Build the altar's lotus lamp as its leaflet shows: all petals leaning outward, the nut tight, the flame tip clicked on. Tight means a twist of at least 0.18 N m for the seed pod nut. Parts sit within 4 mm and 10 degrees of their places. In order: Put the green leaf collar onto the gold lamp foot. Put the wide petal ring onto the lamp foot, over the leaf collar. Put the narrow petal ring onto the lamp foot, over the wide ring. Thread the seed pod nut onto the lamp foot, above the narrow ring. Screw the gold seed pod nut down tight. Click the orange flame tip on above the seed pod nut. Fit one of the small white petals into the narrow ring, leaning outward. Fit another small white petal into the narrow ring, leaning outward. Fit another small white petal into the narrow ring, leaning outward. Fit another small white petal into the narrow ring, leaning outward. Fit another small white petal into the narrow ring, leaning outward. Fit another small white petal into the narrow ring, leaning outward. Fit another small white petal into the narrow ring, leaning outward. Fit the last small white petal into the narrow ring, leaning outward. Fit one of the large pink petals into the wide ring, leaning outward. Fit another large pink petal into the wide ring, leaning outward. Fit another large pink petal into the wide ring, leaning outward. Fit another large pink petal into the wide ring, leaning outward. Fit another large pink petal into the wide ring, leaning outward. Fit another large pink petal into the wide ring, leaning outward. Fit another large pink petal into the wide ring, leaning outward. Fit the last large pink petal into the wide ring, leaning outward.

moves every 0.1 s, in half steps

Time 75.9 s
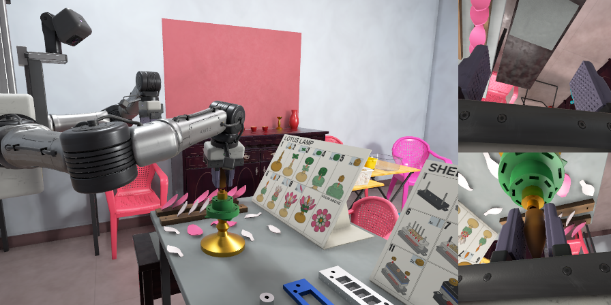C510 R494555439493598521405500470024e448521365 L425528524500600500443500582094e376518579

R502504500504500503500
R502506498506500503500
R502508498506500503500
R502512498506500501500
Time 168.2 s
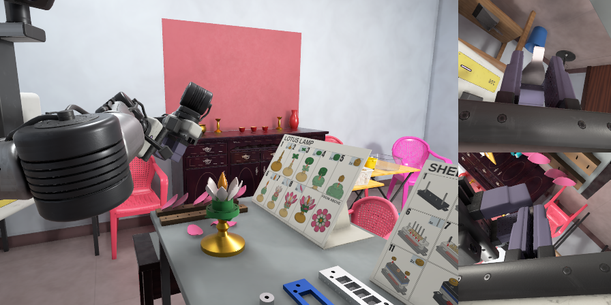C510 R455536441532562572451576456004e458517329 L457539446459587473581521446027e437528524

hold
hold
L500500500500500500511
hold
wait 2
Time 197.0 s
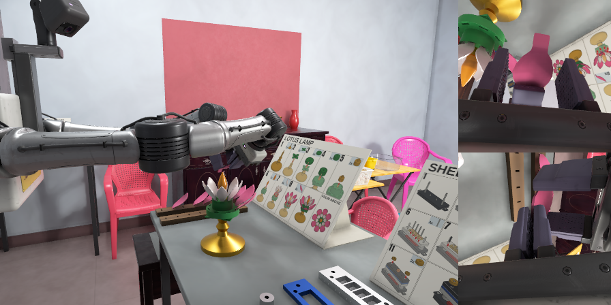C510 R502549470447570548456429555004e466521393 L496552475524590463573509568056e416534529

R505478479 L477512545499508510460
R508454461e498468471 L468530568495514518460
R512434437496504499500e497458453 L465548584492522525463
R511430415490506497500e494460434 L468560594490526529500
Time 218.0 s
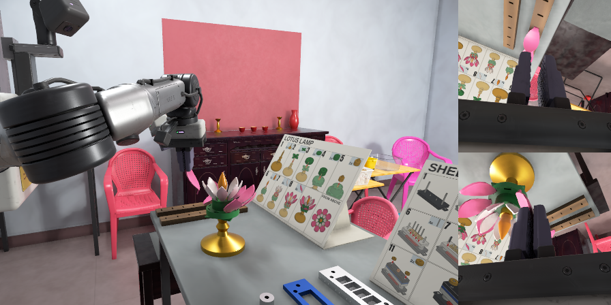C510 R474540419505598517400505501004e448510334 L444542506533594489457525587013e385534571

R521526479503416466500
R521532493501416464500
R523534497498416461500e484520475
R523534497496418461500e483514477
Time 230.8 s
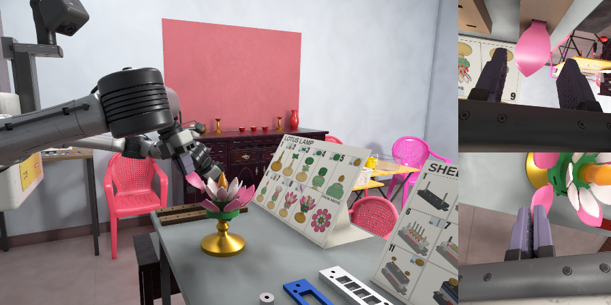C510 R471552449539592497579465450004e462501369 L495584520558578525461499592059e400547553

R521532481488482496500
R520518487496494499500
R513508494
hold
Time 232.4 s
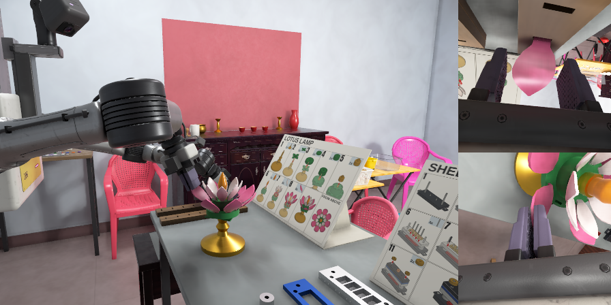C510 R475560446541591495583461460004e462505367 L501591522558578525461499592059e402551549

hold
hold
R501504504487500504500
R503508509478500509500
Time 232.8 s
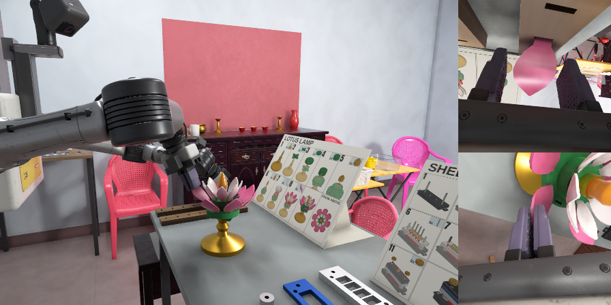C510 R475560446539592490584460462004e463505369 L501590522558578525461499592059e402550549

R503510509483502508500
R501508504493500503510 L500500500500500500460
R500504500498500502508 L498502498500500500460
R500502500 L500500500500500500460
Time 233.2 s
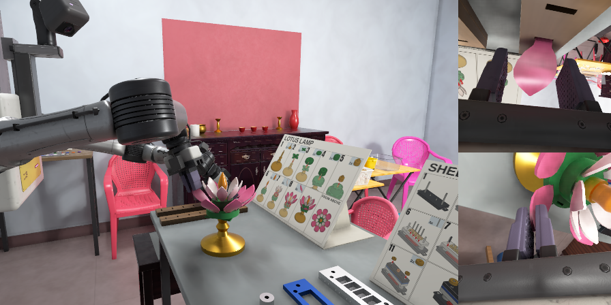C510 R475561447536592484585461464011e463505374 L501591521558578525461499592053e402551549

L500500502500500500460
L500500502500500500460
L500500500500500500490
R498498500 L500500500500500500490
R496488501 L500496500500500500490
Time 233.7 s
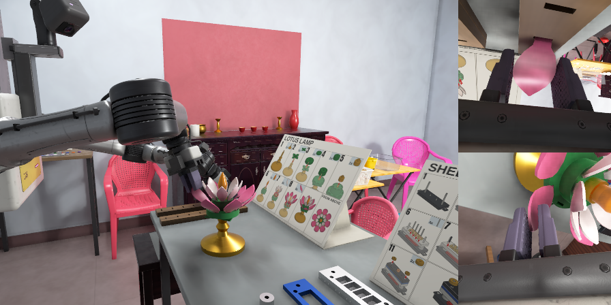C510 R475561447536592484585461464012e463505374 L501590522558578525461499592045e402551549

R491478507502500500500 L500488500
R481464521508502501500 L494472501500506502500
R467454542518508503505 L483460506503514505500
R454458574533516507500 L454444511509530509500e472458552
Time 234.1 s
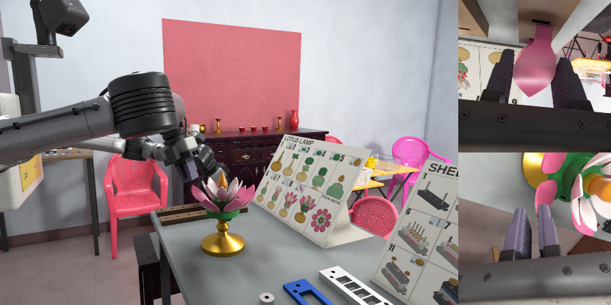C510 R471554452535593490584464459012e463502376 L499585522558578523466498594045e401548551

R444464601549522513500 L423432515512550516500
R438468616556524519500e505508545 L402428518513562518500
R437468620558526521500e505510549 L394428516516568517500
R437466620557526525500 L391426514516572515500
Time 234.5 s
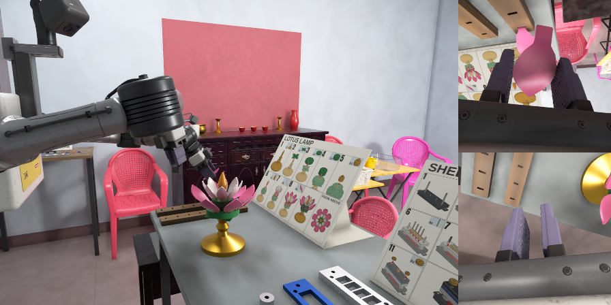C510 R458547476524595521577495436017e464503386 L480570525555583507508486599045e387537569

R435466620556526531500 L391426514514572512500
R435464622555524535500 L393424514513572508500
R435464620553522536500 L392424516512574504500
R438464616549520538500e496530568 L390424516510574501500
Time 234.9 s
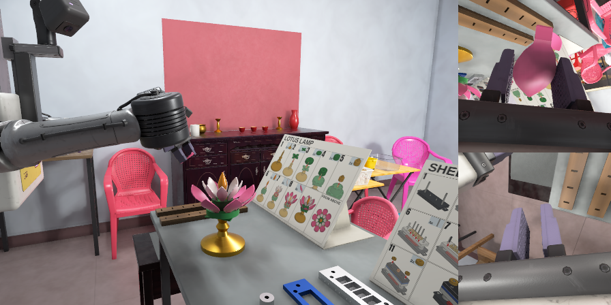C510 R444539501509583555559540430017e465510399 L456553528549586488559478578045e369527582

R443464611543516535500e491528571 L393426514509574497500
R457472585531510525500 L403436510507568495500
R472482554516506515500 L418452506507560495500
R488490525 L452478499505540495500
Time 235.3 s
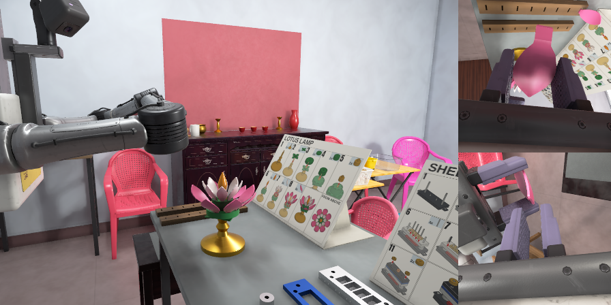C510 R434533520499570572543565437017e463514411 L435540531541586471588471539045e351523588

R499496508 L483502493500520498500
R502500500502500500500 L499508494498508500500
hold
hold
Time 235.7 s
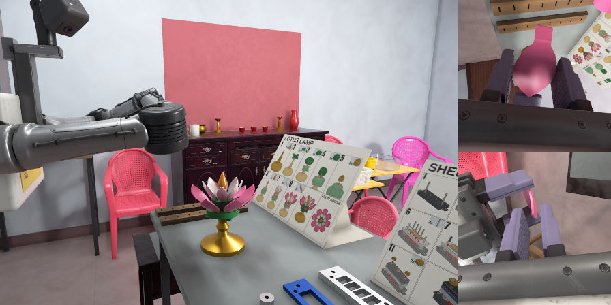C510 R434532521499569572542566438017e463515412 L433540530539586467590470530045e349524588

R500500500
hold
B500500494
B500500484
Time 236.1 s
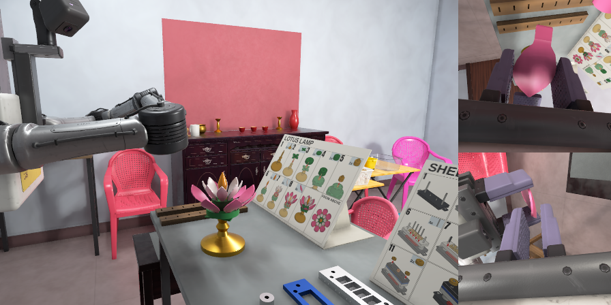C510 R434532521499569572542566438017e463515412 L433540530539586467591470530045e350524588

B500500473
B500500463
B500500453
B500500444
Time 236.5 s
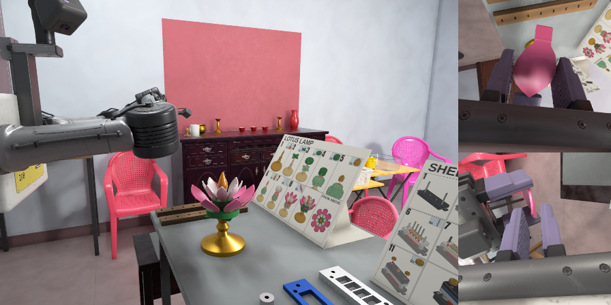C510 R442532510507569572535566434017e459515399 L443540519535586463593470520045e366524586

B500501437
B499501431
B499500426
B500500423
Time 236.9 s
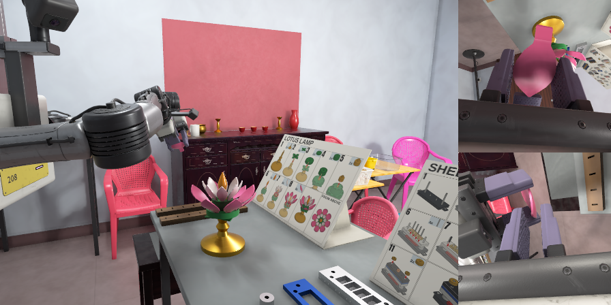C510 R455532488522569569521566428017e448515375 L457540497527586456595470500045e396524578

B500501422
L500500500 B500501422
B500500424
B500500427
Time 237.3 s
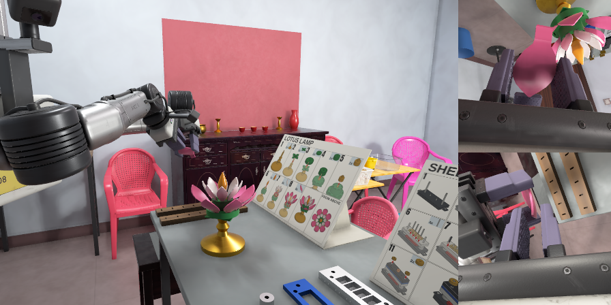C510 R463532460537569562503566425017e430515352 L467540468516586451593470478045e427524562

B500501432
B499501438
B499500446
B500500455
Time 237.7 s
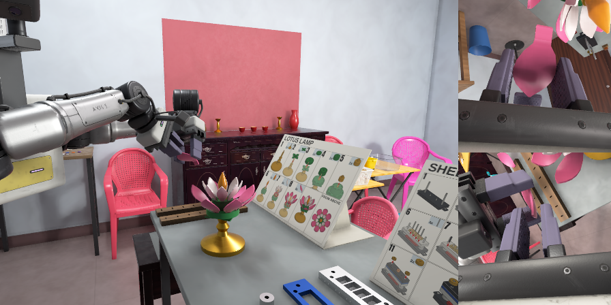C510 R465532437549569554489566426017e412515337 L470540444506586449587470461045e449524543

B500500465
B500500475
B500500486
hold
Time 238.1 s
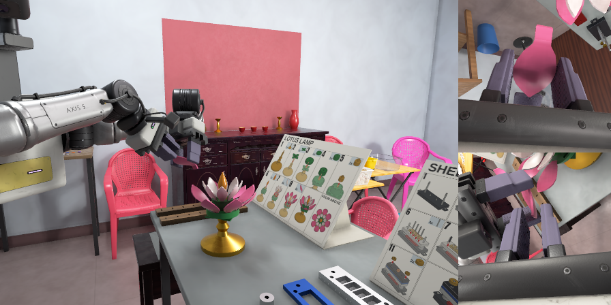C510 R464532426553569550483566427017e403515332 L470540433502586449583470454045e457524534

hold
hold
hold
hold
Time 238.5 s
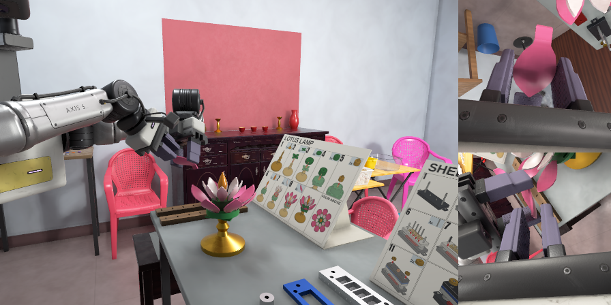C510 R464532427553569550483566427017e403515332 L470540433502586448583470454045e456524535

R501504504498500502500
R507508509495502503500
R512514514493502503500
R514518514
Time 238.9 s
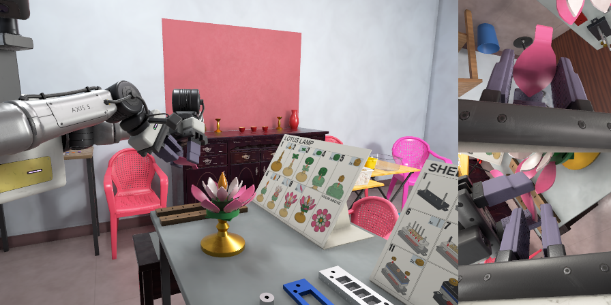C510 R465534428552571547481563425017e405514335 L470540433502586448583470454045e457524535

R510516512498500502500
R507512507498500502483
R504506503
hold
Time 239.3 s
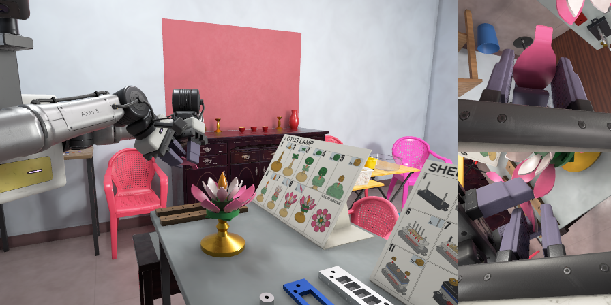C510 R467537430551572546480562424014e407515337 L470540433502586448583470454045e457524535

R500500500
hold
hold
L500500500500500500511
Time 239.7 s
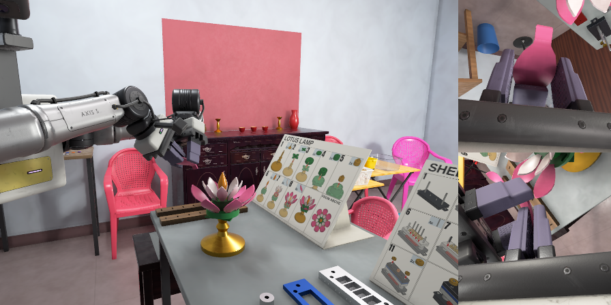C510 R467537430551572546480562424004e407515337 L470540433502586448583470454045e457524535

hold
hold
hold
L502500502
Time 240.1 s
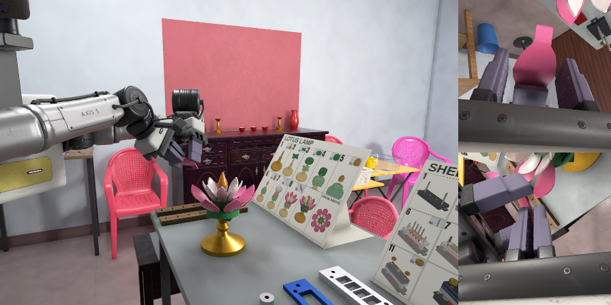C510 R467537430551572546480562424004e407515337 L470540433502586448583470454056e457524535

R498502498 L504498511
R499504496500504502500 L512498526501498504460
R499510492499514508500 L526510555504492513460
R499514492498528516500 L539522579505486519460
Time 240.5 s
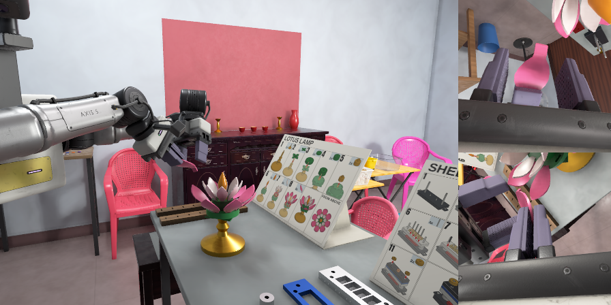C510 R467538429551575542472561426004e406515337 L474541442499587450587476457056e454524539

R501518492496546526500 L548534598508480526500
R505524495493560533500 L553540605512478530500
R508544503491568531500 L555544607513476532464
R512560512490566525500 L555546607515476533500
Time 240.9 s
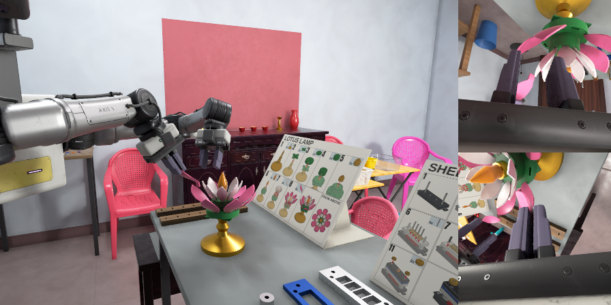C510 R468546428546587515430547446004e410511346 L486550465487589456596500472028e446527549

R522564517493552517500 L553546607518476531500e480498523
R530556519494534511500e520512558 L555546607518474529500
R526538514497516506500 L555544605518474527500
R521520509 L555544605520476527500
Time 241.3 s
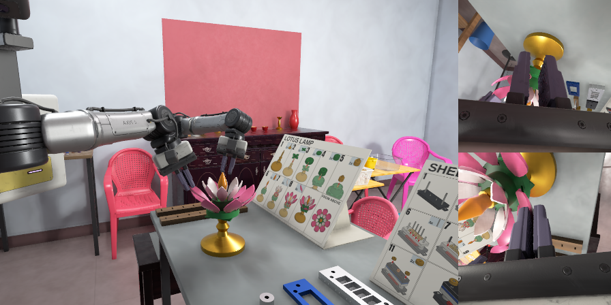C510 R474556432542591503417539461004e415513359 L497560488474590464597524492014e443527552

L553544605522476528500
L555546605524474528500
R500500500 L555546605524476526500
L555544603525476524500
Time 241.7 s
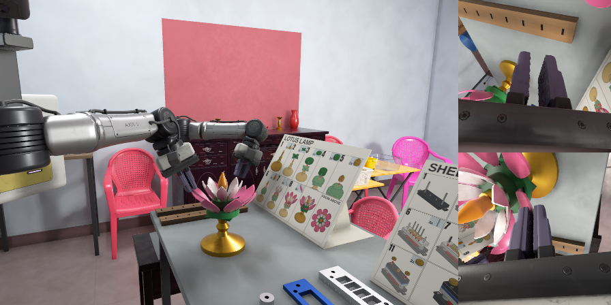C510 R474557432542591503417540461004e415514360 L509570512461588472589543515014e447530548

L548544594523478520500
L540542583524482518500
L528536559518488515500
L513528532511492508500
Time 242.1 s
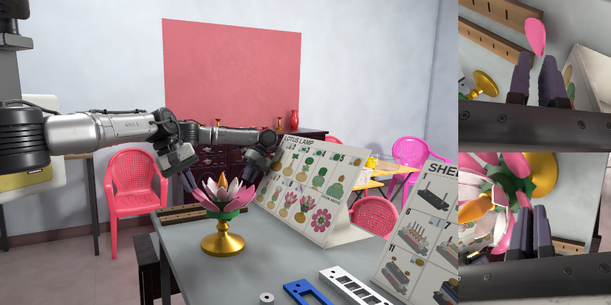C510 R475557432542591503417540461004e415514360 L516578527453586478580552531014e456532535

L504520513508496503500
L501508504
hold
hold
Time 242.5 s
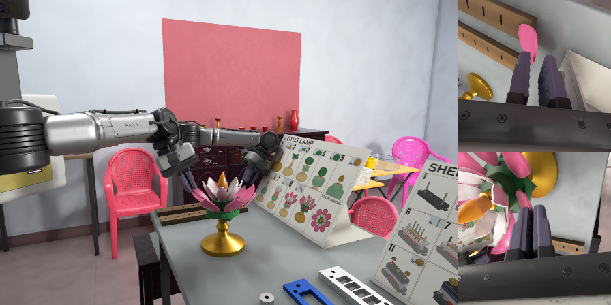C510 R474557432542591503417540461004e415514360 L517579529453586480579551534014e457533533

hold
hold
R500504500 L494510497
R500506500500502502500 L491518495
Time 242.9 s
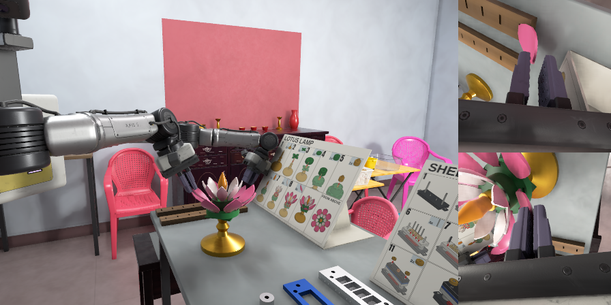C510 R475557432542591503417539461004e415515360 L516581528453586480579551534014e457533533

R500508502 L487524494e487504520
R499508504 L485526492
R499508506 L487522494
R499506506 L492514497
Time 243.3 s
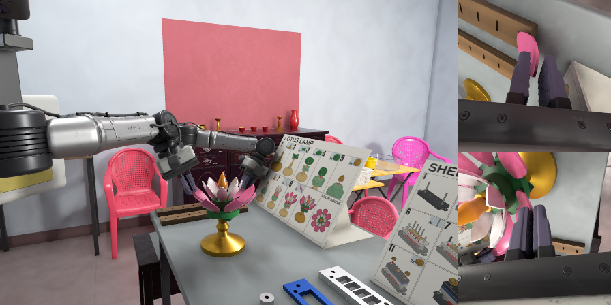C510 R474559433541591502416539462004e416516360 L513586527453586480579551534014e454535537

R500504502502500500500 L496508499
R500504500504498501500
R500504500 L500500500
hold
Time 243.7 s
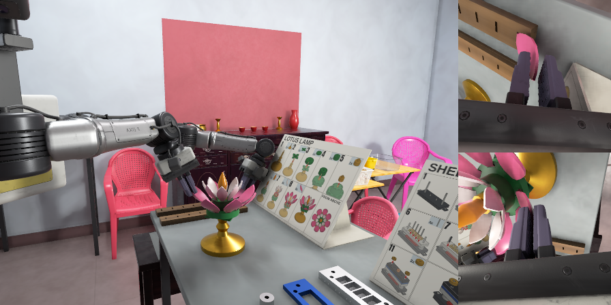C510 R475560433541591504416539462004e416516360 L513586527453586480579551534014e454535538

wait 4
L500500502
hold
hold
R501504496511500506500 L500500502
R503508490521500509500
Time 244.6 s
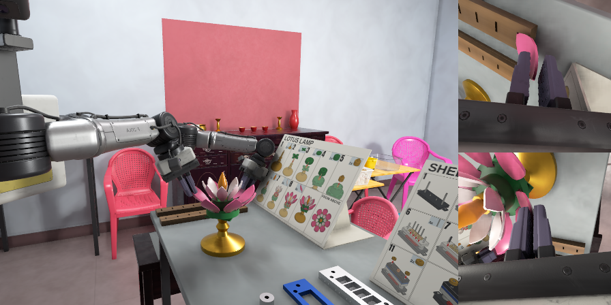C510 R475560432540592506416539463004e415517359 L513586527453586480579551534014e454535538

R503510492517500507500
R501508496510500503510 L498500500500500500486
R500504498504500501508
hold
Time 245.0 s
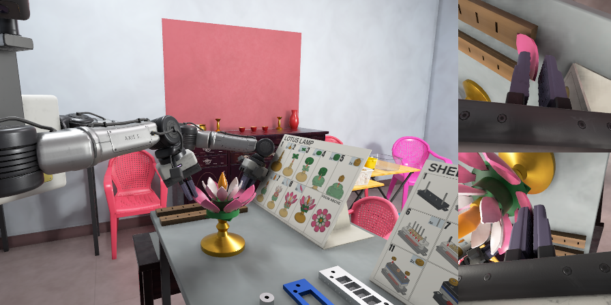C510 R475561431537592515414539466004e415521355 L513586527453586480579551534014e454535538

hold
hold
hold
hold
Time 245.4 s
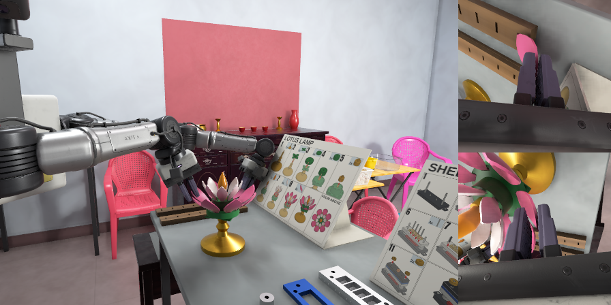C510 R475561431537592514415540466012e415521355 L513586527453586480579551534004e454535538

hold
R500498500
R496488497 L502496500
R489476492 L502488500
R477462478 L503478496
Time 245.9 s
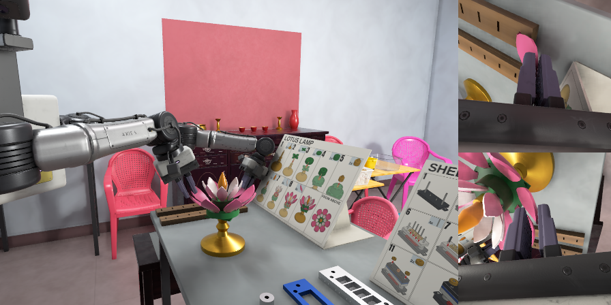C510 R473558430537592514415540466012e414520354 L513584527453586480579551534004e454535538

R464452460498500502500 L500468486502496498500
R448454429495500503500e470466431 L497460455506484499500
R438464404495502503500e455468408 L493456424508474499500
R432466391497502504500 L489454401508468499500
